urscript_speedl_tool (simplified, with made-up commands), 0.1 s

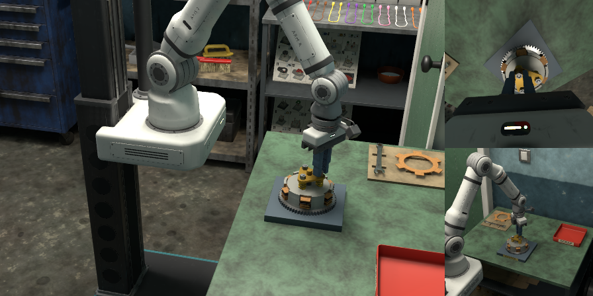R 248 777 1279, -1 100 0, -75 0 -66, 16. Base. Camera 890, 0 49 87, 100 -1 0

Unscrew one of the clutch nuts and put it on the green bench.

speedl(in_tool([-0.001, 0.000, -0.042, 0.00, -0.01, 1.31]), a=5)
rq_move(218)
set_base([0.000, 0.000, 0.00])
